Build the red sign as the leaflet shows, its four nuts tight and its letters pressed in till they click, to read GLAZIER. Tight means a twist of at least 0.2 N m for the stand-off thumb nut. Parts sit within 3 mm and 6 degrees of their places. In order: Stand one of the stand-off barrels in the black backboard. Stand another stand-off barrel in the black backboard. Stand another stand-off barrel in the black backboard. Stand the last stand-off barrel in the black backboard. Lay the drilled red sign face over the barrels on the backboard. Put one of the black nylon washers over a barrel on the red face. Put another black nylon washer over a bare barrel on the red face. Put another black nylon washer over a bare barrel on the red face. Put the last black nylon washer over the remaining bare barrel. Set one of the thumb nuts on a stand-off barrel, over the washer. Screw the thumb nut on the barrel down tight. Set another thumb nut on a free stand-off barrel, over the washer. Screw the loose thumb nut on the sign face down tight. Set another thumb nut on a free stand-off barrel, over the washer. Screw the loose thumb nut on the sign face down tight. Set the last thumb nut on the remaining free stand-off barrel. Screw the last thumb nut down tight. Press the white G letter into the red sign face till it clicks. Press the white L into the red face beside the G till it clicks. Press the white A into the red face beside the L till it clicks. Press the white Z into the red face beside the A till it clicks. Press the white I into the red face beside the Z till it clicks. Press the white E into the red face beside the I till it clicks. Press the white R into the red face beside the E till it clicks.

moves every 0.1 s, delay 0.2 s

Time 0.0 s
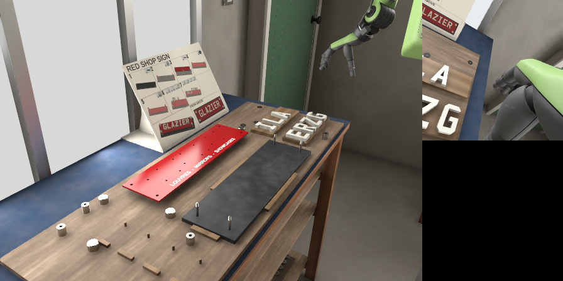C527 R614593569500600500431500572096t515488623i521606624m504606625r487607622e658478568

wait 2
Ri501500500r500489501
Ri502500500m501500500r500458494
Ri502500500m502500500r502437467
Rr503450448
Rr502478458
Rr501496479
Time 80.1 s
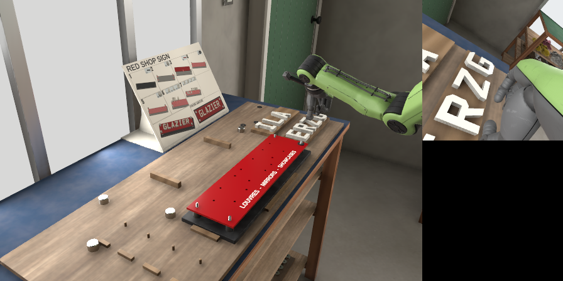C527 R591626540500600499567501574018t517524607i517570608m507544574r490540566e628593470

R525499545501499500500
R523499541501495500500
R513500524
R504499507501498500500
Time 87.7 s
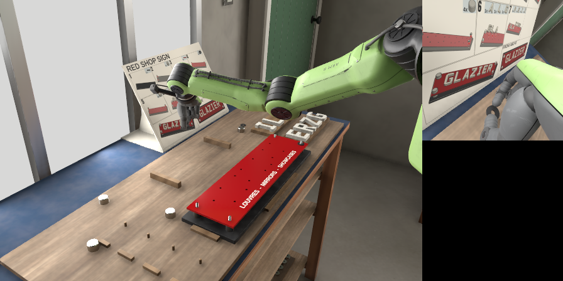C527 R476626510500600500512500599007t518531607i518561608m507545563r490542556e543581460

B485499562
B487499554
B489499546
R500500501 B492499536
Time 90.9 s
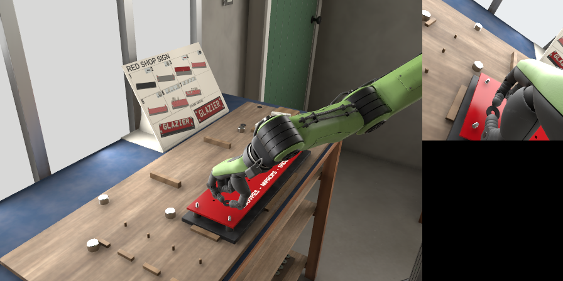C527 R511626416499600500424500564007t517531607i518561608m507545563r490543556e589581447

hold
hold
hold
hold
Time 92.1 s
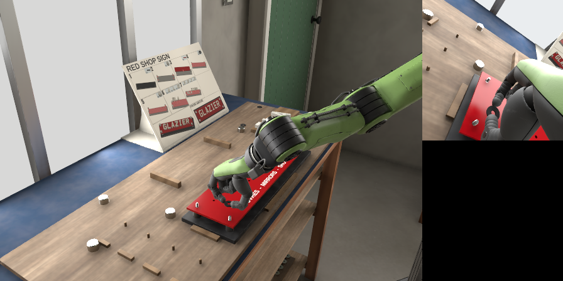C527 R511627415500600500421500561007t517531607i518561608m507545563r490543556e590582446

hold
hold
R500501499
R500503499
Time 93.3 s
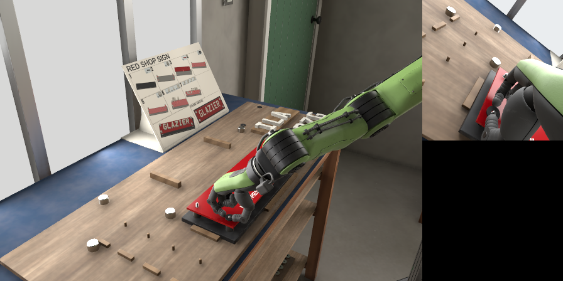C527 R512633412500600500415500553007t517531607i518561608m507545563r490543556e591584446

hold
hold
Rt500505498i501494498
Rt500502499i500498499
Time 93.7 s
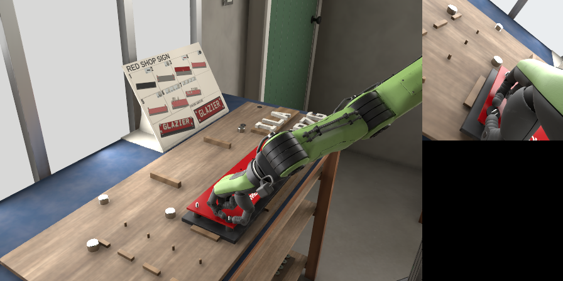C527 R511634412500600500415500552007t517531607i518561608m507545563r490543556e592584446

Rt500499500i500501500
Rt500497501i500502500
Rt500496500i500504500
Rt500493501i499508500m500499504r500499503
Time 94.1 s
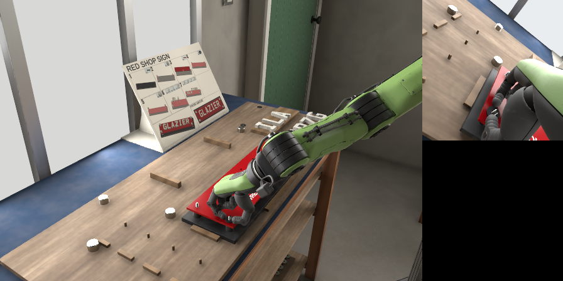C527 R511634412500600500415500552007t517531607i518561608m507545563r490543556e592584446

Rm500498507r500497506
Rt500497499m500498507r500497507
Rm500500506r500499506
Rm500501504r500500504
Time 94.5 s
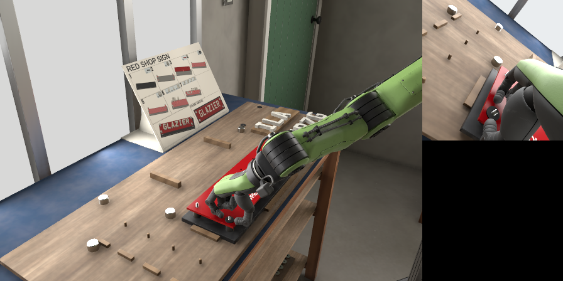C527 R511634412500600500415500552017t517524608i517569608m507544567r490542559e592584446

R500499500m499501503
R500494500500501500500
R500487500500503500500m500500501r500500501
R499482504500506499500
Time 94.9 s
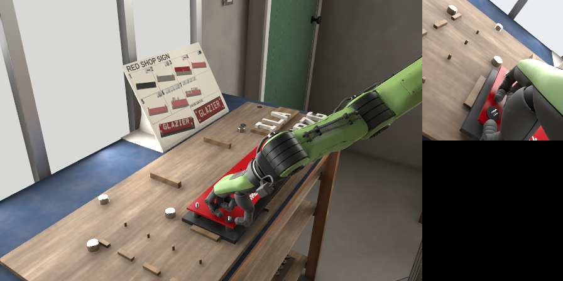C527 R511633412500600500415500553018t517524606i517570608m506544573r490540565e591584446

R497481509500508499500
R495487516500510500500
R493495521500511500500
R495500515500507500500
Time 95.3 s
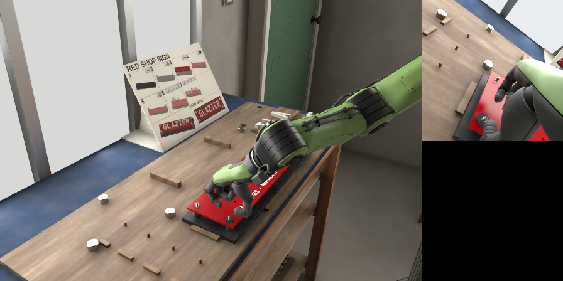C527 R510626414500600500420500561018t517524606i517570608m506544574r490540566e589580446

hold
hold
R501499500500500500500
hold
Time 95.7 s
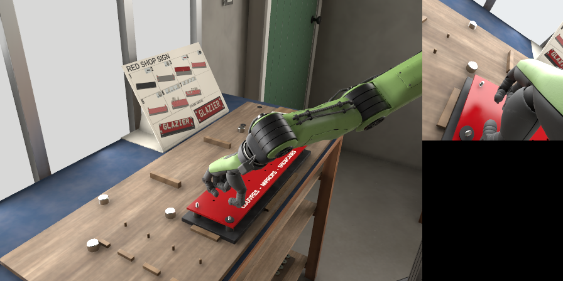C527 R509626419500600500426500567018t517524606i517570608m506544574r490540566e588579446

B501500494
B502500483
B502500471
R500501502 B503500461
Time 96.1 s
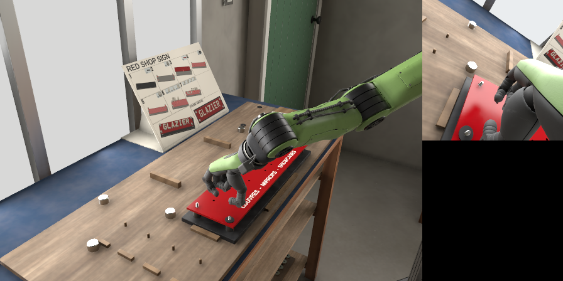C527 R509626420500600500426500568018t517524606i517570608m506544574r490540566e588579447

B504500451
R500500501500500500500 B505500442
B506500435
R500500501 B507500429
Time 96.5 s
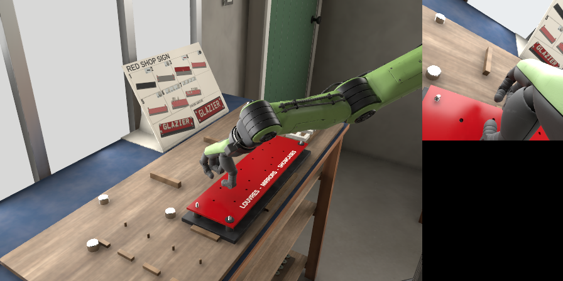C527 R505626447500600500437500577018t517524606i517570608m506544574r490540566e587579464

B507500425
B507500423
R500499500 B507500423
B507500425
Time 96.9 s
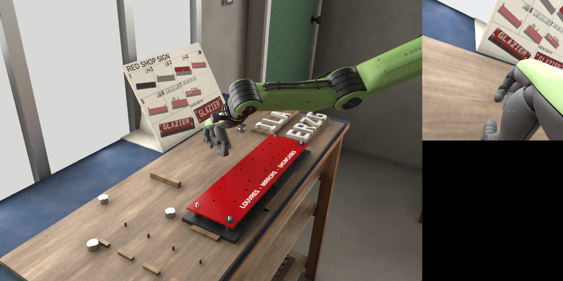C527 R506626489501600500455500589018t517524606i517570608m506544574r490540566e591579488

B506500428
B506500433
B506500440
B505500449
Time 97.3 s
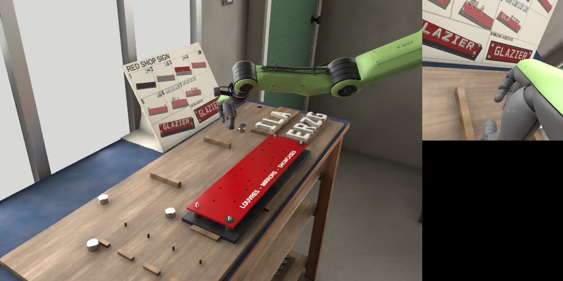C527 R517626530501600500476500597018t517524606i517570608m506544574r490540566e599579510

R500500498 B504500458
B503500469
B502500480
R500499499 B500500492
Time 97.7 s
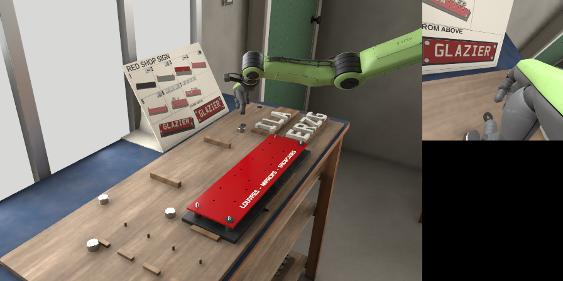C527 R528626554500600500490500599018t517524606i517570608m506544574r490540566e605579520

R500499498
hold
hold
hold
